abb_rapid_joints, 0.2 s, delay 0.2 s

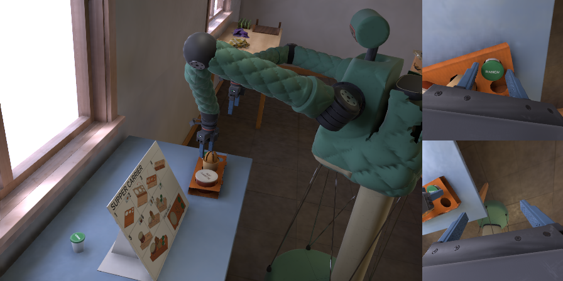R joints 86 28 -88 118 -94 91 -108, 618 39 222, 0 1 -100, 30 -96 -1, 110. L joints -59 139 27 124 87 -44 69, 603 271 66, 0 0 -100, -5 -100 0, 57. Torso joints 705. Base. Camera -243 1596 972, 47 -75 -47, -82 -57 10
T_ROB_R: MoveAbsJ [86.2,28.0,-88.0,117.6,-93.6,91.3,-107.7], vmax, fine, tool0;
T_ROB_R: g_MoveTo 110.0;
T_ROB_L: MoveAbsJ [-59.0,139.2,27.0,124.5,87.4,-43.6,69.1], vmax, fine, tool0;
T_ROB_L: g_MoveTo 56.7;
Set_torso [704.7];
Set_base [0.0,0.0,0.0];

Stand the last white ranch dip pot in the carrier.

T_ROB_R: MoveAbsJ [86.2,28.0,-88.0,117.6,-93.6,91.3,-107.6], vmax, fine, tool0;
T_ROB_L: MoveAbsJ [-52.6,137.4,27.8,126.8,93.2,-47.2,65.3], vmax, fine, tool0;
T_ROB_L: g_MoveTo 79.7;
Set_base [0.1,0.0,0.0];
